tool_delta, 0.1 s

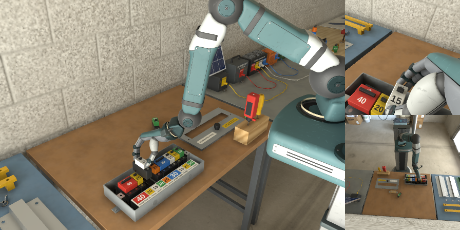R -92 663 825, -32 88 -34, -72 1 69, 39, tips 15 20 124, 22 74 125, 4 74 125. Base. Camera 1588, 1 50 86, 100 -2 0

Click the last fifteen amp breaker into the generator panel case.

R488501521501499499485t503527493i499482496m500490497 B500500500
